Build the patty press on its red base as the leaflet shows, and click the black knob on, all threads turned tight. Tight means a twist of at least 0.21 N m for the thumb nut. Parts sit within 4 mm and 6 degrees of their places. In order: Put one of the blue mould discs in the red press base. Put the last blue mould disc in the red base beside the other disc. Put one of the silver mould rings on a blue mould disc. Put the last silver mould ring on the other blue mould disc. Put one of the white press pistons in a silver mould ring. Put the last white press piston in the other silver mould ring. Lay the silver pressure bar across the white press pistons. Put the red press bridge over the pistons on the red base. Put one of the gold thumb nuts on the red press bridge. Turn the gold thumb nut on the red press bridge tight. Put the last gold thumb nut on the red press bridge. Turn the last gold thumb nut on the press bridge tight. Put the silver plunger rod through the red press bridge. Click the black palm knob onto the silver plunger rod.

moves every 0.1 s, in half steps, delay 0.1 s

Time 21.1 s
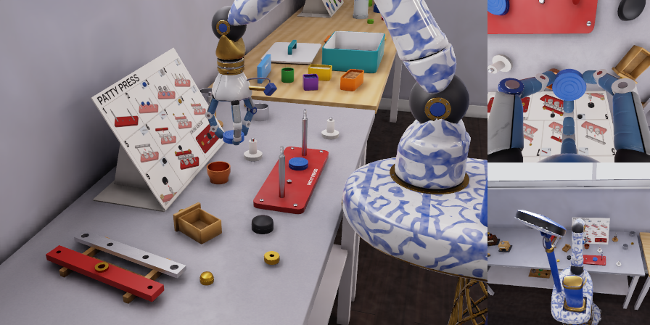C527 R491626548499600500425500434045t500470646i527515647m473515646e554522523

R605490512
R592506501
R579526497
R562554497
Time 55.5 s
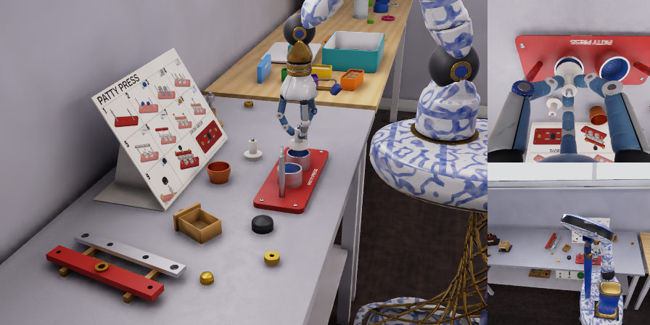C527 R528638571500600500425500433017t500484646i515508646m485508646e586518567

R502518501
R500520500
R500522500
R500524500
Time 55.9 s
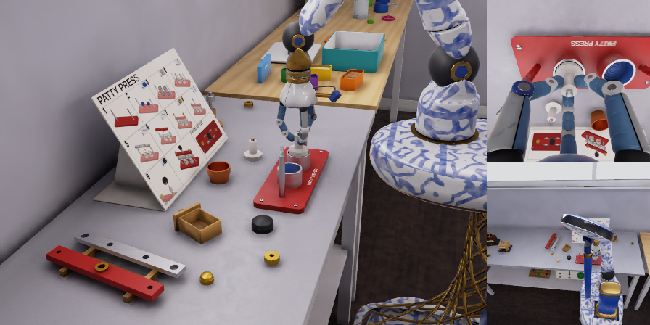C527 R528642571501600500425501433017t500484646i515508646m485508646e583520567

R500522500
R500516500
R500508500
hold
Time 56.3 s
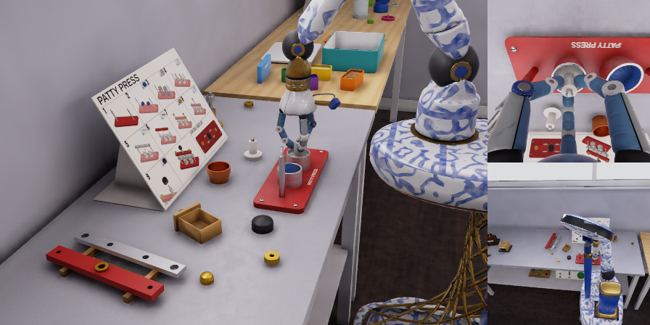C527 R528646571501600500425501433017t500484646i515508646m485508646e579521567

hold
R502502501t500505498i494496497m504497498
R502504501t500502499i498499499m501499499
R500504500t500499500i501500500m499500500
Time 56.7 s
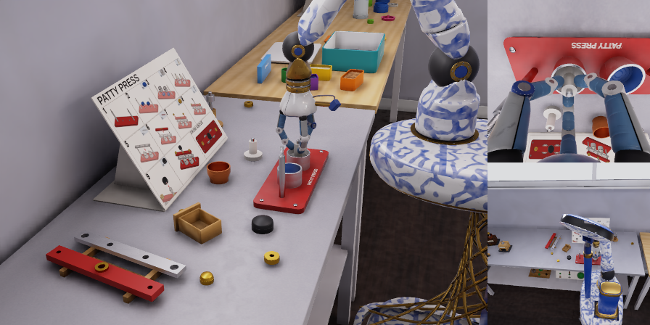C527 R528647572501600500425501433018t500484646i515508646m485508646e579522567

R500498500t500499500i501500500m499501500
R500478500t500498500i502501500m499501500
R500454500t500498500i502501500m498501500
R497430503t500494500i505503500m495503500
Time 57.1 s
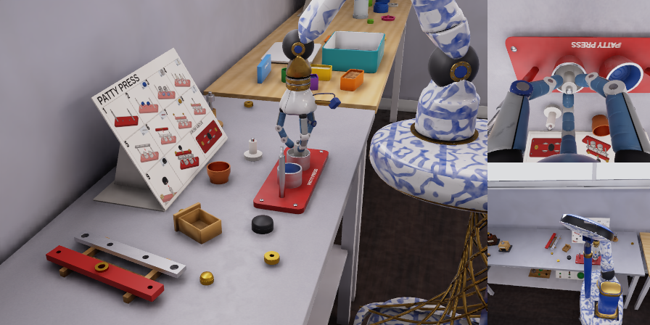C527 R528646572501600500425501433021t500482646i517509646m484509646e580521567

R489416506t500491500i507504500m492505500
R475422520t500492500i506504500
R459438533m495503501
R439466551m498502501
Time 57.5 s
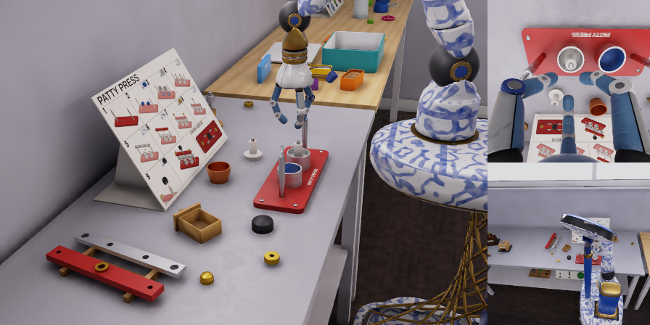C527 R525628574500600500425500433038t500473646i524513646m476513646e589517567

R423492562500502500500
R419520567
R422540564499502502500
R438560552
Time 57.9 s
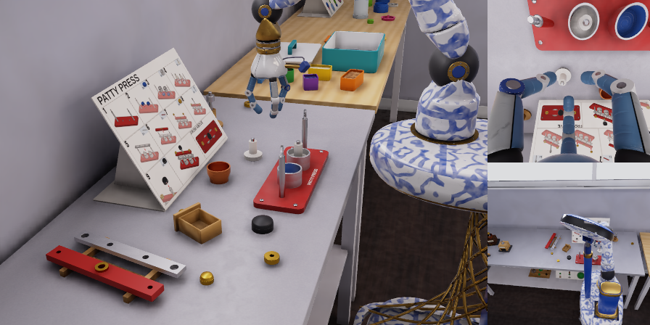C527 R509628587501600500425501434041t500472646i525514646m475514647e579522571

R457572537
R477564519
R493548508
R499526502
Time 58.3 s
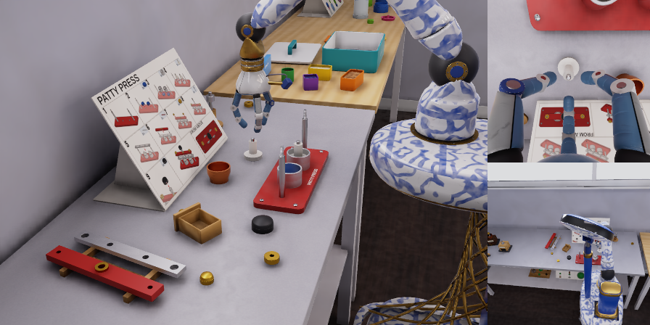C527 R501640593501600500425500434041t500472646i525514646m475514647e566531576

hold
hold
R500500500
R499504502t500501501i498499501m503498500
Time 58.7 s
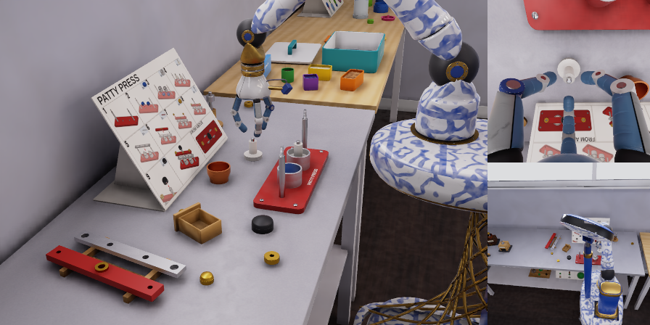C527 R501643593500600500425500434041t500472646i525514646m475514647e564532576

R495520502t500507501i494496501m507496500
R492538503t500511500i490494500m511494500
R493548501t500513500i489494500m511494500
R496544500t500505499i496498499m504498499
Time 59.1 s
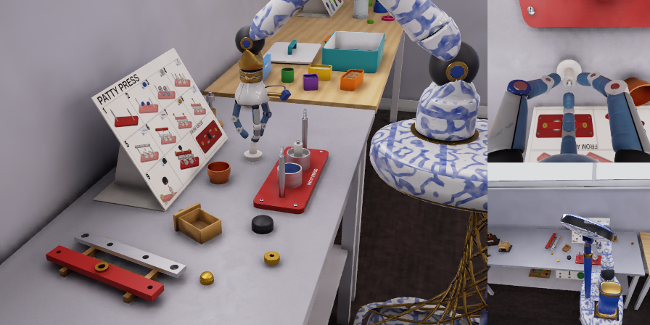C527 R500648594500600500425500434024t500480647i518510647m483510647e562535577

R498528499t500505498i493496497m506496497
R500514500t500506497i491495495m508495495
Rt500507497i490495496m509495496
Rt500508496i489495495m509495495
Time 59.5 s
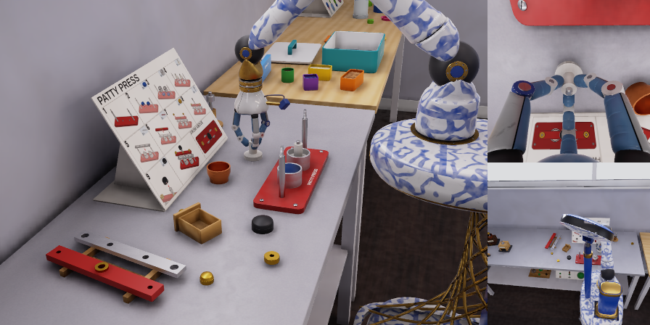C527 R500653594500600500425500434017t500483646i515508646m486508646e559538578

Rt500508496i489494494m510494495
Rt500509496i488493494m511493494
Rt500510496i487493493m512493494
hold
R499500502
R500486500
R502466496
R511448479
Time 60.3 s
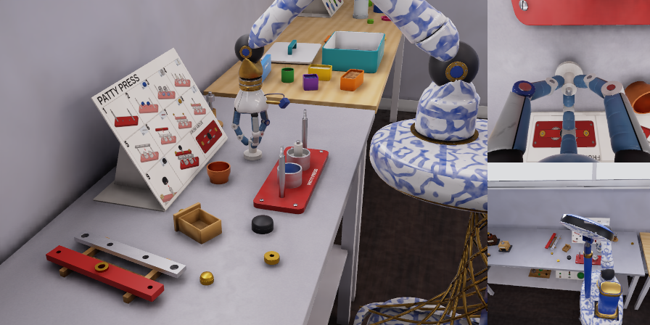C527 R500652594500600500425500434017t500484646i514508646m486508646e559537578

R519440458
R532442431
R542448411
R549458399
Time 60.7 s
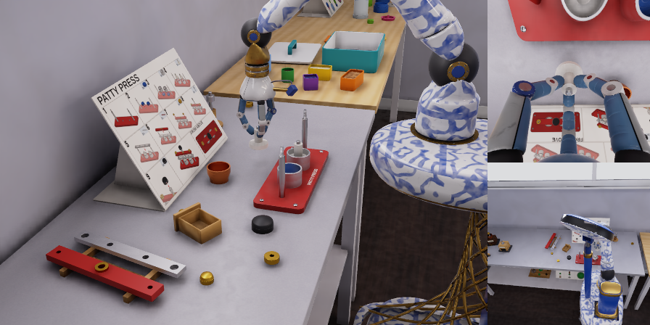C527 R505640583499600500424500434017t500484646i514508646m486508646e567529573

R551464395501498498500
R549470395
R547474400
R539488419
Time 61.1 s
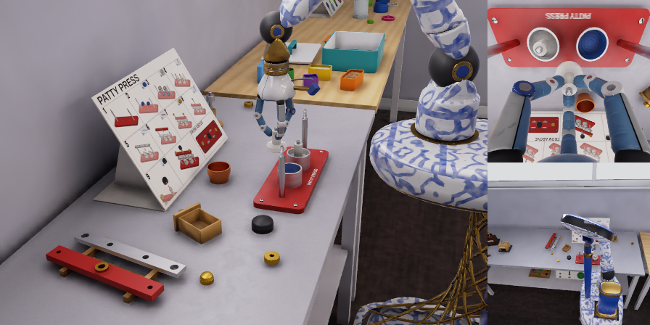C527 R515633561499600501425500434017t500484646i514508646m486508646e579522564

R531502439
R519516464
R507522483
R502518496
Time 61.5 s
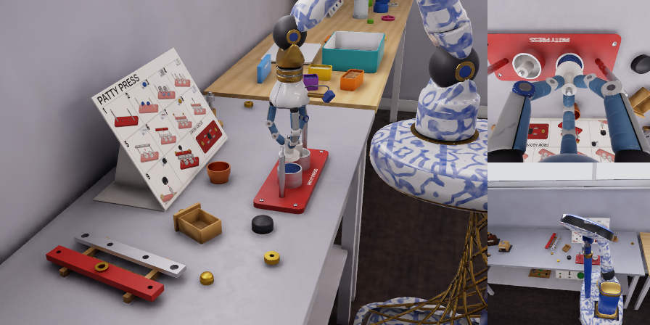C527 R521634550500600500425500434017t500484646i514508646m486508646e583520560

hold
hold
hold
R500506500e497502490
R501512498e494504489
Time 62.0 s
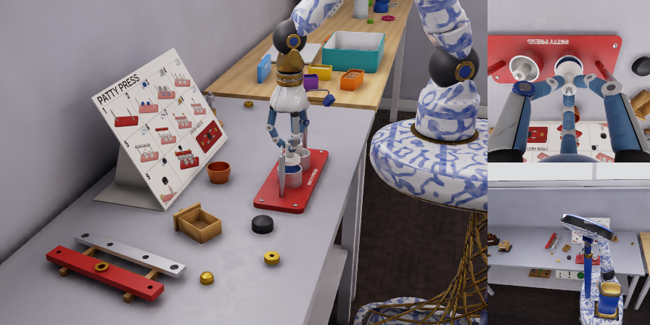C527 R521635550500600500425500434017t500484646i514508646m486508646e582520560

R501516498e491506494
R500516500502500501500
R499516502
R500518500
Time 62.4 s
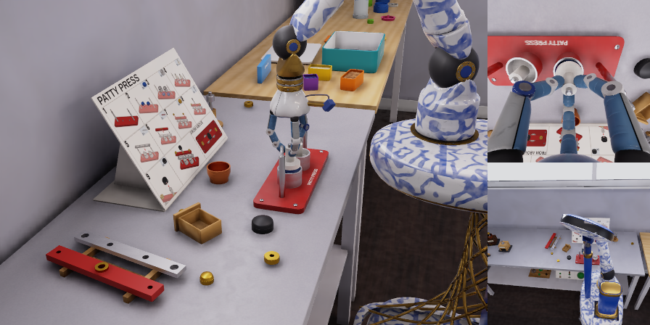C527 R521639549500600500425500434017t500484646i514508646m486508646e580522558

R500522500
R500524500
R502522501
R502516501
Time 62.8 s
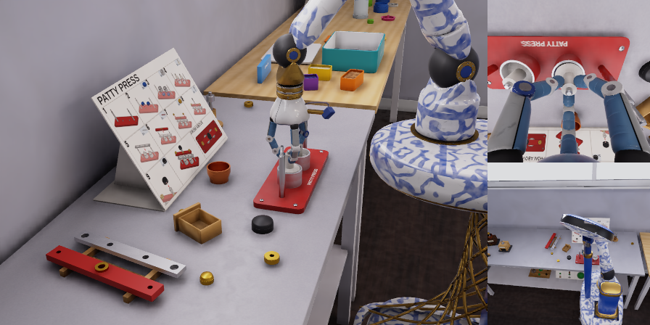C527 R521643549500600501425500434017t500484646i514508646m486508646e577523558

R500508500
R500502500
hold
hold
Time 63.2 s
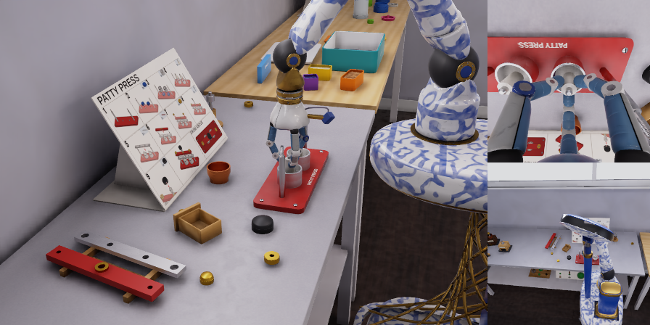C527 R521646549500600501425500434017t500484646i514508646m486508646e576524557

R500504500t500505498i494496497m507496497
R500506500t500501500i499500500m501500500
Rt500499500i501500500m499500500
R500498500t500498500i501501500m499501500
R500482500t500498500i502501500m498501500
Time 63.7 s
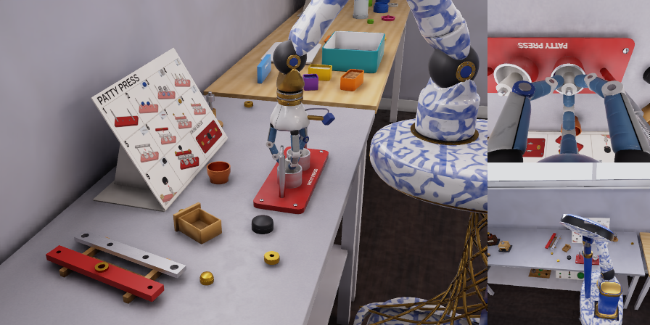C527 R521646549500600501425500434019t500483647i515509646m485509646e575524557

R500460500t500497500m498501500
R499434502500498500500t500492500i507504500m493504500
R495418502498494499500t500487500i512507500m488507500
R484418502498492499500t500483500i515509500m485509500
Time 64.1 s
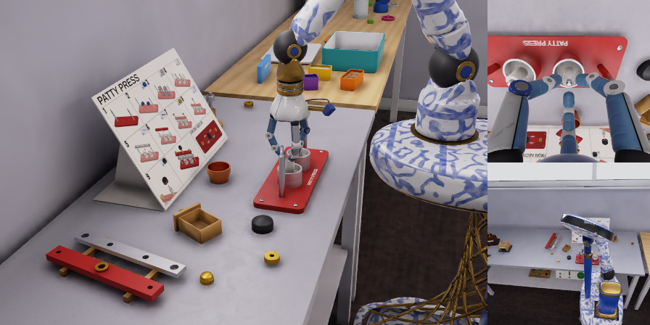C527 R521639549499600501425500433027t500478647i518511646m482511647e580521558

R471430503499490497500t500483500i516509500m484509500
R452456506499488497500t500488500
R440484510500488500500
R432510509500490500500
